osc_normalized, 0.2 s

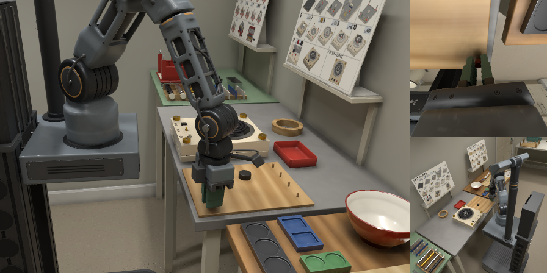R 340 -267 37, 0 -1 -100, 21 -98 1, 13. Base. Camera 170 -964 501, 19 90 -40, 98 -19 5

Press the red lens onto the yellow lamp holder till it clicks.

[-0.002, 0.074, 0.182, -0.002, -0.002, 0.055, 0.99, 0.000, 0.000, 0.000]
